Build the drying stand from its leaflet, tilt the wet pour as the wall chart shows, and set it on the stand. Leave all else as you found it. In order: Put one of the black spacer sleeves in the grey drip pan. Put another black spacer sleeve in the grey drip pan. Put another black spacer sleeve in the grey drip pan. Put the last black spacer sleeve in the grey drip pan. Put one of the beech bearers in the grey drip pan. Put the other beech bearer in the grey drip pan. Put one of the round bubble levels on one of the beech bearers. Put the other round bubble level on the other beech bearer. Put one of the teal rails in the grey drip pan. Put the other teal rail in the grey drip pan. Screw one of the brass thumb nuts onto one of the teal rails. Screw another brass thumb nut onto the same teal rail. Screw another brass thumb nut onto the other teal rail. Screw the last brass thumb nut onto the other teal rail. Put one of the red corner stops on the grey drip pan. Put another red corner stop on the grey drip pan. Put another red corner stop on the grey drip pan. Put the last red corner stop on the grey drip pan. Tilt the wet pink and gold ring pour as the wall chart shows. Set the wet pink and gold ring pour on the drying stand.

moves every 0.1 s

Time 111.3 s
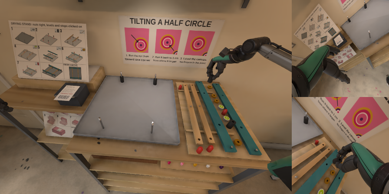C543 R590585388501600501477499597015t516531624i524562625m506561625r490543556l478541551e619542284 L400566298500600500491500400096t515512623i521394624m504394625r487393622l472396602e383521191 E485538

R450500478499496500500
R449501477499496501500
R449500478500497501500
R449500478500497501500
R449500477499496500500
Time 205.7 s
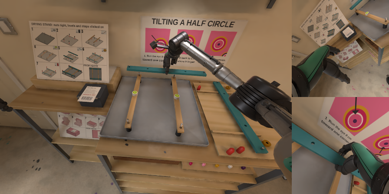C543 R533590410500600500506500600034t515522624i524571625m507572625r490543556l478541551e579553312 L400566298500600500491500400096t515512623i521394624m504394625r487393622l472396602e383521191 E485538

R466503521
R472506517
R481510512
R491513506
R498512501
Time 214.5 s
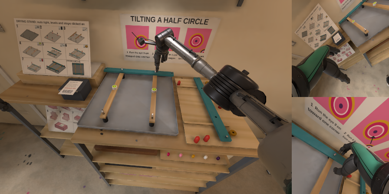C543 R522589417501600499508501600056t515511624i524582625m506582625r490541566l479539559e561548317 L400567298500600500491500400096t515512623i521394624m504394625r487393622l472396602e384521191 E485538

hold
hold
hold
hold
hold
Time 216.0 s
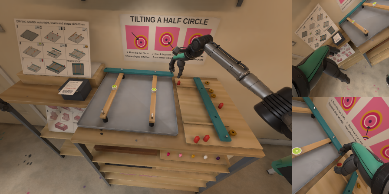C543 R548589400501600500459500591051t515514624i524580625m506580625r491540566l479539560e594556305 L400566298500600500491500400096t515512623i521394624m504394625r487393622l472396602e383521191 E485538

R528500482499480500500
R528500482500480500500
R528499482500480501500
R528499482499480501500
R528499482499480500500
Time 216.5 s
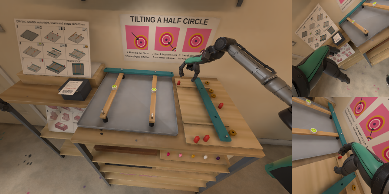C543 R562589390500600500430500571051t515514624i524580625m506580625r491540566l479539560e605555297 L400566298500600500491500400096t515512623i521394624m504394625r487393622l472396602e383521191 E485538

R527500482500480500500
R527500482500481500500e512493490
R528500482499481500500
R528499482499480500500
R527500481499480500500
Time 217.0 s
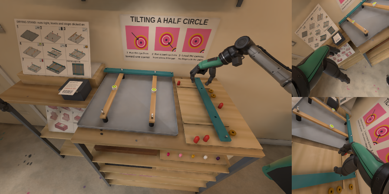C543 R577589381501600501409500542051t515514624i524580625m506580625r491540566l479539560e611552292 L400566298500600500491500400096t515512623i521394624m504394625r487393622l472396602e383521191 E485538

R527501482500481500500
R527504482499481500500
R525510484499480500500
R521516486499481500500
R513523491499485500500
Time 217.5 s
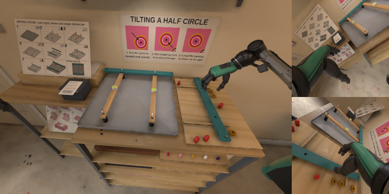C543 R589594373500600501400500509051t515514624i524580625m506580625r491540566l479539560e612552291 L400566298500600500491500400096t515512623i521394624m504394625r487393622l472396602e383521191 E485538

R506527496500490500500
R501525499
R500519500500499499500
R500510500
hold
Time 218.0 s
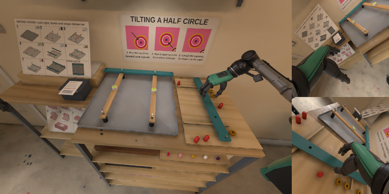C543 R590604372500600501400500503051t515514624i524580625m506580625r491540566l479539560e609555293 L400566298500600500491500400096t515512623i521394624m504394625r487393622l472396602e383521191 E485538

hold
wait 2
R501508498
R501516497
R501519498
R500517499
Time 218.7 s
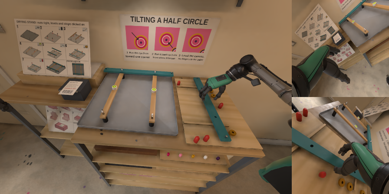C543 R590609371500600501400500503051t515514624i524580625m506580625r491540566l479539560e609557292 L400566298500600500491500400096t515512623i521394624m504394625r487393622l472396602e383521191 E485538

R500513500
R500510500
hold
R500502500499499500500
hold
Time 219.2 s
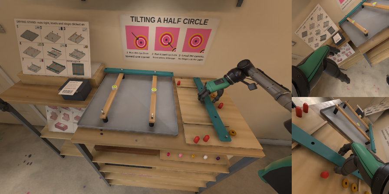C543 R590614371500600500400500502051t515514624i524580625m506580625r491540566l479539560e608558293 L400566298500600500491500400096t515512623i521394624m504394625r487393622l472396602e383521191 E485538

R500500500500500500500t500506500i500495500m500494500
Rt500511500i500489500m500489500
Rt500508500i500492500m500492500
Rt501509499m500497499r499500499l500500499
Rt502524493i499491497m499491496r500500497l500500497
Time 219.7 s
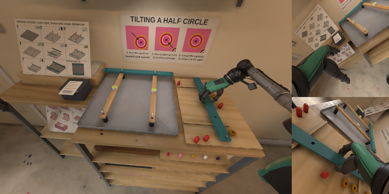C543 R590614371500600500400500502037t515521625i524573626m506572625r490540566l479539560e608558293 L400566298500600500491500400096t515512623i521394624m504394625r487393622l472396602e383521191 E485538

Rt504537486i498483495m499484493r500500497l501500497
Rt504537485i498482494m499482493r500500497
Rt504537485i498479494m499480492r500500497l501501497
Rr500500497
Rm500480493r500500497l500500498
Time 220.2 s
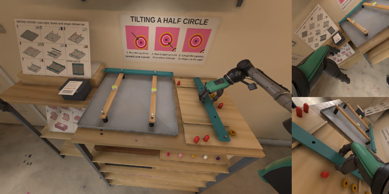C543 R590614371500600500400500502034t515524624i523573625m505572625r490540561l479540555e608559293 L400566298500600500491500400096t515512623i521394624m504394625r487393622l472396602e383521191 E485538

Rr500500497l500500498
R500492500
R500479500r500501498l500501498
R499465499500501500500t503536486i498480495m499481493l500501498
R498455499500502500500e510483497
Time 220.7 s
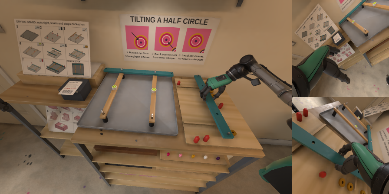C543 R590606371500600500400500503034t515524624i524572625m506572625r491541558l479541552e609556292 L400566298500600500491500400096t515512623i521394624m504394625r487393622l472396602e383521191 E485538

R493455497500506500500t503535487i498481495r499501499l500501499
R485463495500513501500t503534487m499482493
R476476492500518501500t503533488i498482495m499483494
R469486490500519500500t503532488r500501499
R465494489500519500500t503531489i498483496
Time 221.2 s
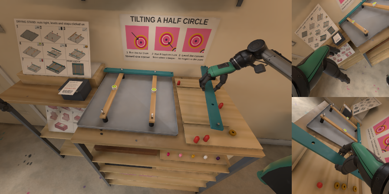C543 R581590368501600500403501526034t515524624i524572625m506572625r490542557l478542551e618549284 L400566298500600500491500400096t515512623i521394624m504394625r487393622l472396602e383521191 E485538

R464498489500519501500
R464499489500519501500
R464500489500519501500
R464500489501520501500
R465499489501520501500
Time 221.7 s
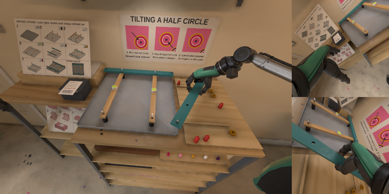C543 R562590362500600500418500557034t515524624i523573625m506572625r490542556l478542551e623543277 L400566298500600500491500400096t515512623i521394624m504394625r487393622l472396602e383521191 E485538

R465499488500519501500
R465500489500519500500
R464500489500519500500
R464499489500519501500t502530490m500484495
R465499489500519501500
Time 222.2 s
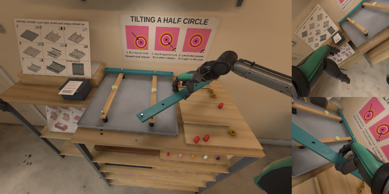C543 R546590357500600500440500580034t515524624i523573625m506572625r490542556l478542551e621547280 L400566298500600500491500400096t515512623i521394624m504394625r487393622l472396602e383521191 E485538

R465499489500520500500
R464499489500520500500e477525523
R464499489500519500500i499484496
R465499489500519500500
R465500489500519500500
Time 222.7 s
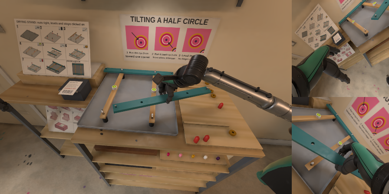C543 R525590351500600500474500597034t514523624i524572625m506572625r490542556l478542551e608560291 L400566298500600500491500400096t515512623i521394624m504394625r487393622l472396602e383521191 E485538

R464500489500519500500
R464499489500519500500
R462499488500517500500
R458500487500513500500t503529490i498485496m499485495
R455500486500507500500e451508517
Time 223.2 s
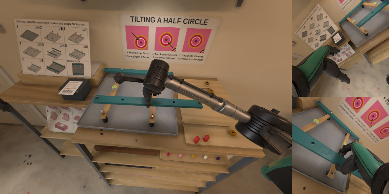C543 R505590345499600500505500600034t514523624i524572625m506572625r490542556l478542551e584571303 L400566298500600500491500400096t515512623i521394624m504394625r487393622l472396602e383521191 E485538

R455500485500503499500e454504514
R459502486t503530490i498484496e460503510
R465505489e468503505
R477509493t503531489m500484494
R489512496
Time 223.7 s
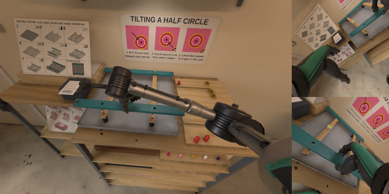C543 R486592339501600500508499600034t515523624i523572625m506572625r490542556l478542551e565572307 L400566298500600500491500400096t515512623i521394624m504394625r487393622l472396602e383521191 E485538

R498511499
R500505499
hold
hold
R500499500
hold
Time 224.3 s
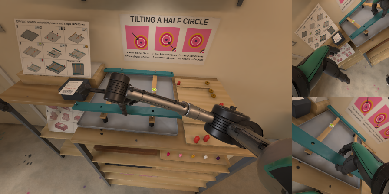C543 R485595338500600500508500600034t515523624i523572625m507572625r490542556l478542551e565574307 L400566298500600500491500400096t515512623i521394624m504394625r487393622l472396602e383521191 E485538

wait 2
R500500500
R500503499500500501500
R500506499
R500505500
R500503500
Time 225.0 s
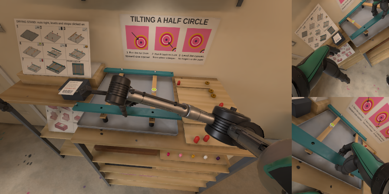C543 R485597338499600500508500600034t515523624i523572625m507572625r490542556l478542551e565574306 L400566298500600500491500400096t515512623i521394624m504394625r487393622l472396602e383521191 E485538

R499501500
R499501499
hold
R500500498
R501500499
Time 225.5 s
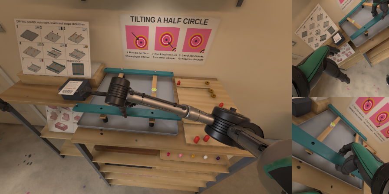C543 R485598338499600500508500600034t515523624i523572625m507572625r490542556l478542551e565575306 L400566298500600500491500400096t515512623i521394624m504394625r487393622l472396602e383521191 E485538

R502501499
R502501500
R501500501
R500500501
R499500500
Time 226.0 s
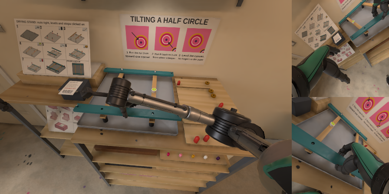C543 R485599338499600500508500600034t515523624i523572625m507572625r490542556l478542551e566575305 L400566298500600500491500400096t515512623i521394624m504394625r487393622l472396602e383521191 E485538

hold
hold
hold
R500500500500501500500
R500502500
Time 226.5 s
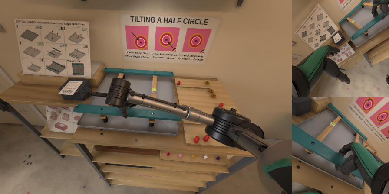C543 R485599338499600500508500600034t515523624i523572625m507572625r490542556l478542551e566575305 L400566298500600500491500400096t515512623i521394624m504394625r487393622l472396602e383521191 E485538

R500503499
R500504499
R500503500
R500502501
R501500501
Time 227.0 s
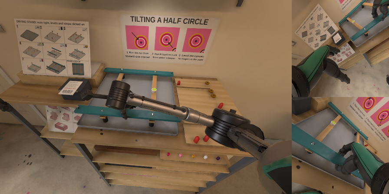C543 R485601338499600500509500600034t515523624i523572625m507572625r490542556l478542551e566576305 L400566298500600500491500400096t515512623i521394624m504394625r487393622l472396602e383521191 E485538

R501500500
R501500499
R501500498
R500500498
R499500499
